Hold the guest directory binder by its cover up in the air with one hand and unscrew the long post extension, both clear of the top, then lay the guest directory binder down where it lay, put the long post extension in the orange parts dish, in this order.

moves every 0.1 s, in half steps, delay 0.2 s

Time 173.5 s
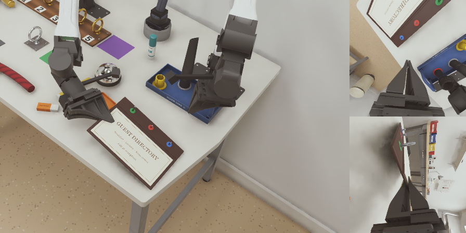C550 R485701412560524423522403487003 L533694414492600503499497600004

hold
L500498502496502504500
R489514493
R492514495502502502508
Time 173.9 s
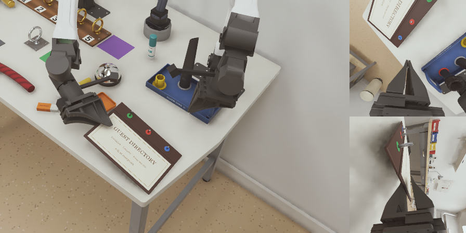C550 R485702409559525423524404487016 L532693414489599497508504600004

R494508494502502506500 L498498500496504502500
R496504494505502510500 L498498500494506504500
R496506496507502516500 L498496500492508507500
R498510496510500521511 L498496502490510507500
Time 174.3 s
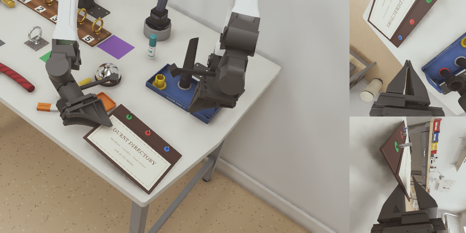C550 R485703409558527423525404486024 L532693414488599497508504600004

R500518496514500525500 L498496500488514507500
R504522494514500525500 L498498500487518509500
R506526494514500523500 L498498498487518509500
R506528496516500525510 L498498500485518511500
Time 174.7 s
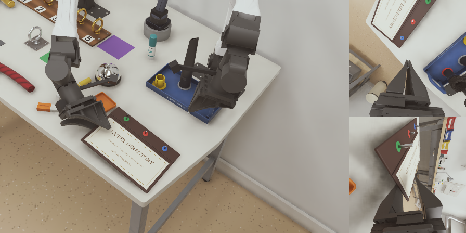C550 R484708410554541426536410476035 L532693414485599493514509599004

R506532498518500525500 L498498500485518511500
R504532498518500525500 L498498500485518511500
R500530500514500521500 L498498498485518509500
R496524504511500519500 L496498500485520509500
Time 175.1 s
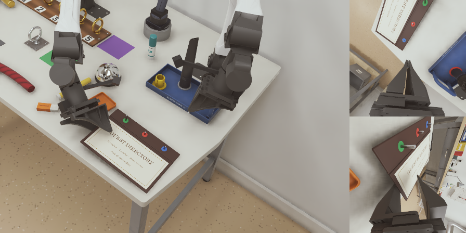C550 R484712410545558432551421466045 L532693414477596486525520595004

R483514511 L488500505487520509500
R471502518504500506500 L477500512487520509500
R470492526 L461502519487516511500
R462480535508500503500 L442504526489514511500
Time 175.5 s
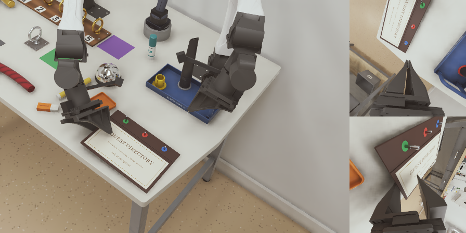C550 R482713410540564434556426463044 L531693414472594482534528590004

R459458539 L422510536489514509500
R461432541502504502500 L409514545488514507500
R456420555496506500500 L401518549488512507500
R451424570492508499500 L397518551490510507500
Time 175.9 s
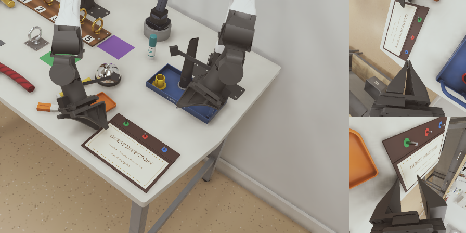C550 R478712414539567437558429460045 L522694418465591478541536584004

R440436584494510498500 L393524550492510505500
R436444593494510498500 L393530550494512502500
R433454601496510498500 L395532547492512503500
R433462605498510498500 L401534545492510503500
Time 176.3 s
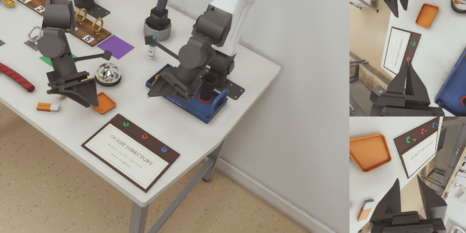C550 R469701426536566434556428458045 L503697427459588476546543578004

R435466609500510498500 L411536544492508503500
R441466606500510498500 L419538540494508502500
R452468586498508500500 L438540532494508502500
R463474567498506500500 L450538528494506502500
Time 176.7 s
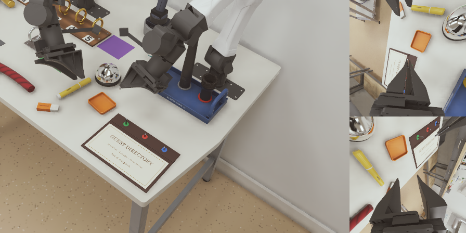C550 R457695445531567432552428453045 L484702435454585475551549571004

R479484540 L467532520
L475524514498502500500
R499498512
R499498510
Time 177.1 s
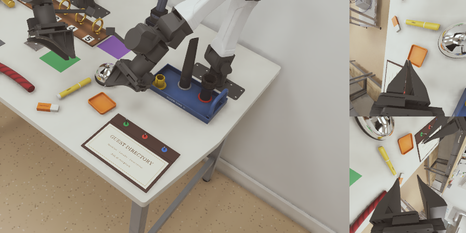C550 R449690457528566430550428452045 L474707441451583474553552567004

L500510502
hold
hold
L502520496500498498500
L501534490500496498500
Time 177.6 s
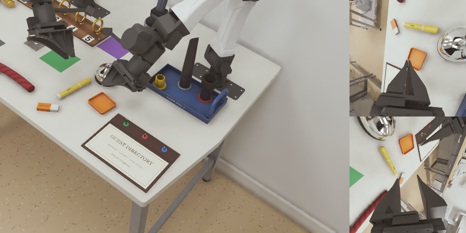C550 R449690457528566430550428451045 L473708442451583474554553566004

L501554488500494498500
L501566486
L503566484500494500500
L505556486
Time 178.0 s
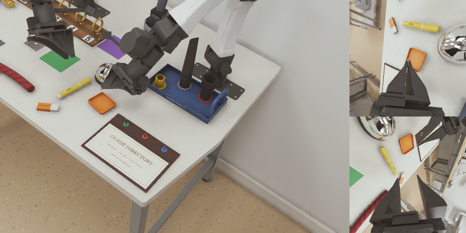C550 R449690457528566430550428451045 L472714440452583473553552567004

L505540492
L506530496
hold
hold
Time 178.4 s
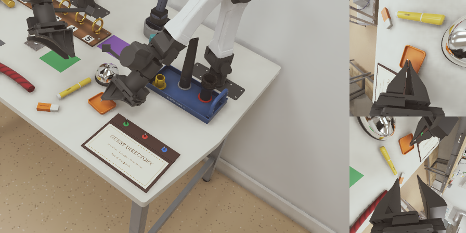C550 R449690457528566430550428451045 L472721439452583472552553568004

hold
L504510500500500498512
hold
hold
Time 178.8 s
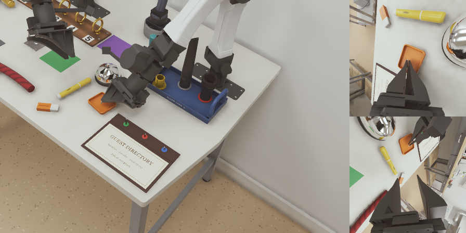C550 R449690457527566430550428451045 L473723439452583472551553568004

hold
hold
hold
L502504498
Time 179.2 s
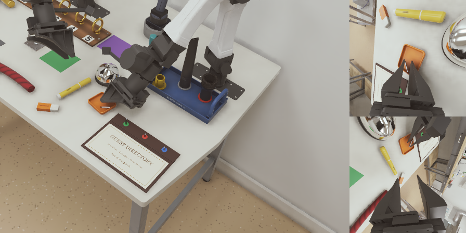C550 R449690457527566430550428451045 L473723439452583472551553568016

L498484494498500502500
L493458490496500504500
L497432492
L502410494496500506524
L510396499
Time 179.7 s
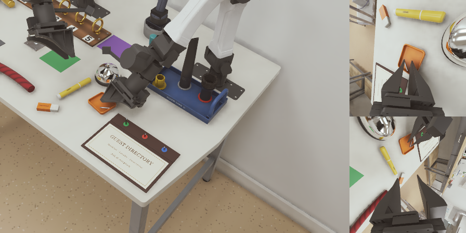C550 R449690457527566430550428451045 L473722439452583472552552568016

L515396507
L515410511498500502500
L511432509
L506458506
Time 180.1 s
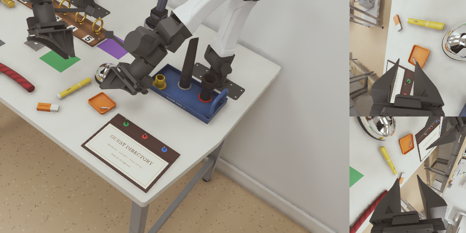C550 R449690457527566430550428451045 L475704439450581471550555567040

hold
hold
hold
hold
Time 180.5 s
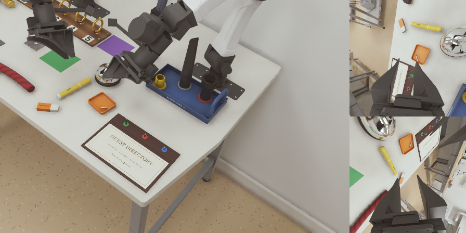C550 R449690457527566430550428451045 L476699440450582471550554567040

hold
hold
hold
hold
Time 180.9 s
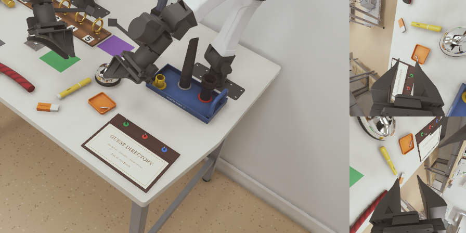C550 R449690457527566430550428451045 L476699440450582471550554567040

hold
hold
hold
hold
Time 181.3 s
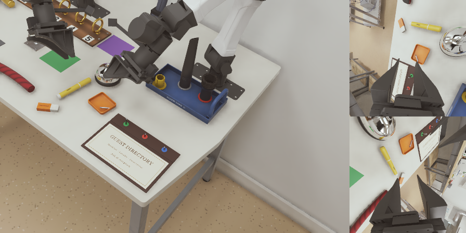C550 R449690457527566430550428451045 L476699440450582471550554567040

done
